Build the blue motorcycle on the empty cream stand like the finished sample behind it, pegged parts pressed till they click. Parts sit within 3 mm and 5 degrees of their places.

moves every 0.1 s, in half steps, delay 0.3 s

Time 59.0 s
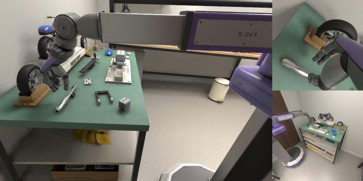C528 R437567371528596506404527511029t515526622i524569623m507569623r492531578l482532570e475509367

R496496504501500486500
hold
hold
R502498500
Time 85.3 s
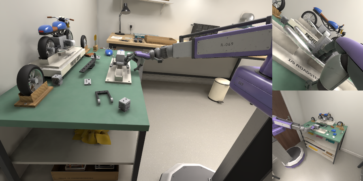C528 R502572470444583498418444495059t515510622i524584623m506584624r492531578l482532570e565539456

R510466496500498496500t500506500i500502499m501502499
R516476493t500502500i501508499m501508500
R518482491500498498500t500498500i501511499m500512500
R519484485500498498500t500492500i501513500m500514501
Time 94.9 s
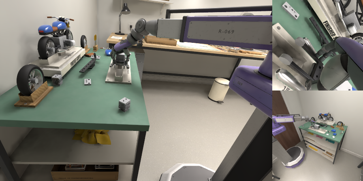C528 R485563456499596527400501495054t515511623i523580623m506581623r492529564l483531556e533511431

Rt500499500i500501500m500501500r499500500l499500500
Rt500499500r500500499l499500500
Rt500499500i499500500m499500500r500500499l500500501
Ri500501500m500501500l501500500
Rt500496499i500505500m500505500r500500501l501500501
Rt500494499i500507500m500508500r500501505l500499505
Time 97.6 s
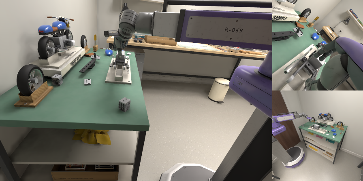C528 R484549443498595531473469591055t515513622i524582623m507582623r491531578l481533570e520507395

R503530516502512504500
R502530510500506502500
R502526508
R502522506
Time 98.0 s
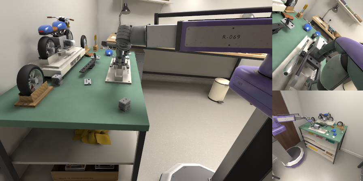C528 R486559449498594534492466594055t515513622i524582623m507582623r491531578l481533570e516517398

R502520506
R500524506m499500501
R500530510
R500530510
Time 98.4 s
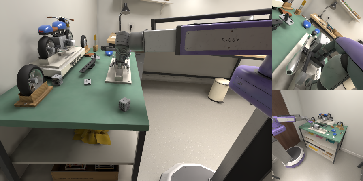C528 R486564451498594534495466594055t515513622i524583623m507583622r491531578l481533570e515522399

R500530510m499499502
hold
Ri500499500
Ri500499500m498499503
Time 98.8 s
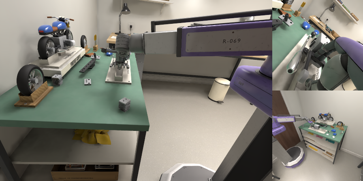C528 R486565451498593537494463593056t515513622i524583623m507583621r491531578l481533570e515524399

R500524510
R500512504m498499504
R502496500
R502482498m498500503
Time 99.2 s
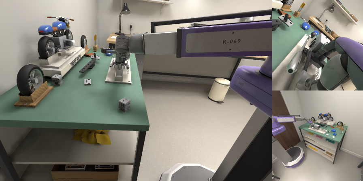C528 R486565451498592538494462592055t515512622i524583623m507582621r491531578l481533570e515524398

R502466496492498498500t500502500i500497500m499498500
R496456488490492496500t500505500i500495500m501495498
R489454482486486493500
R475452471479476487500
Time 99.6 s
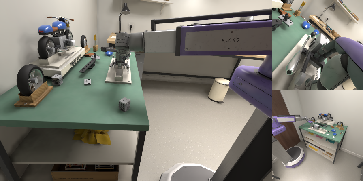C528 R486563451498593536494464593055t515513622i524582623m505582625r491531578l481533570e515522399

R458450458475466483500t500498500
R440448440471456483500t500505499i499496500m500495499r500500498l501499499
R423452429471450483500t500498500i500499500m501500500r500500499l501500501
R413458421473446485500t500501500m500501500
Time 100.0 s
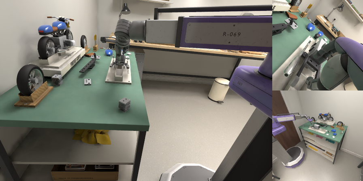C528 R483554447501596526483474595046t515517622i524578623m506577623r491531578l481533570e515510399

R408466416478444489500i500502500
R406474416482446493500t500501500
R406480416484448497500
R407482418486452499500
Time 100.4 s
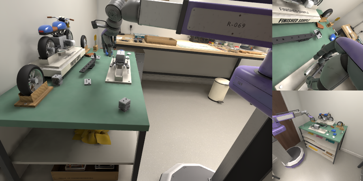C528 R469545432508599509450496587044t515517622i524576623m507576623r491531578l482532570e506496397

R405486416490452500500
R405488418492452502500
R405488418492450504500
R405490418492448506500
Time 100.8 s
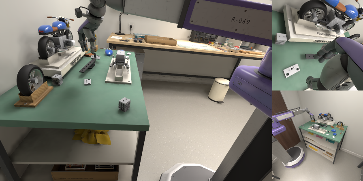C528 R450540414511599502422507562044t515518622i523577623m506577623r491532578l482532570e493490392

R405490420494448510500
R413492427496450512500
R423492435496454512500
R442494450498466510500
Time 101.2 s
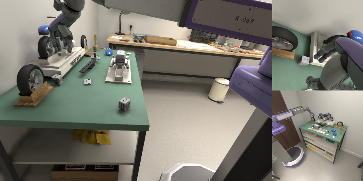C528 R430538397509600500405508531044t515518622i523577623m506577623r491532578l482532570e478487387

R461496470498478508500
R481498485498488506500
hold
hold
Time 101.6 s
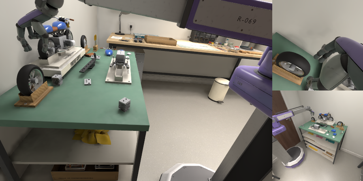C528 R414536383502600501400502499044t515518622i523577623m506577623r491532578l482532570e465487383

hold
hold
hold
R504498502
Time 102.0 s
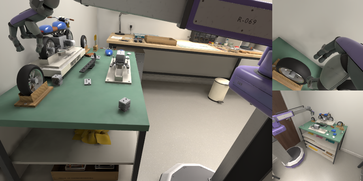C528 R411536381500600500400500494044t515518622i523577623m506577623r491532578l482532570e464488383

hold
R504498502
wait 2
R498518492
R493540484500500498500
R491554478
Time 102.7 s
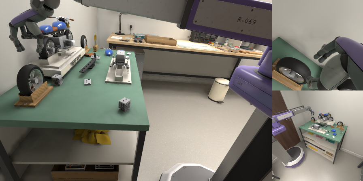C528 R411536381499600500400499494044t515518622i523577623m506577623r491532578l482532570e464488383

R493552482
R498544490
R502532498t500502500i500498500m500499500
R502518500t500505500i500495500m500495500
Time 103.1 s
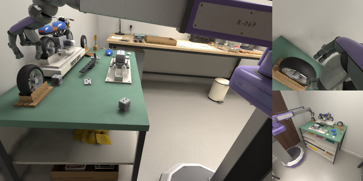C528 R410544379501600500400501494044t515518622i523577623m506577623r491532578l482532570e462494381

R502508500
Rt500505500i500496500m500495500
Rt500504500i500496500m500495500
R502498502t500504500i500496500m500495500
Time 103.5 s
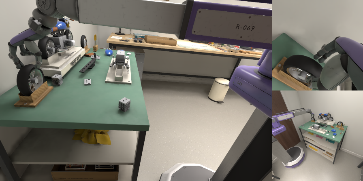C528 R409551377500600500400500494041t515519622i523575623m506576623r491532578l482532570e462500379

Rt500499500i500496500m500495500
Rt500504499i500499500m500499500
Rt501513496i500495499m500495498r500499497l501500498
Rt502523493i499492498m500492497r500499496l501499496
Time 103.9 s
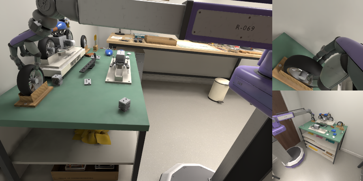C528 R409552377500600500400500494032t515523622i523570623m506570623r491532578l482532570e462501379

Rt502523493i499489498m500489496l502499496
Rt502523493i499488498m499488496r500499496l502499496
Rt502522493r500499496l502500496
Rr500499496l501499496
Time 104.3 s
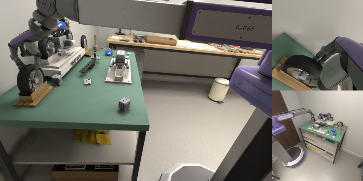C528 R409552377500600500400500494030t515525622i524569623m506569623r492531576l482532569e461501379

Rr500499496l501499496
Rr500499496l500499496
R502486500
R502468500r500499496l500500498
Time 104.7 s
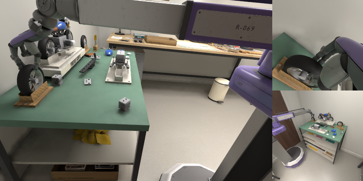C528 R409552377500600500400500494029t515526622i524569623m506569623r492530572l483531563e462501379

R504450500r500499496l501501498
R504444502
R512442510r500500496
R525444521
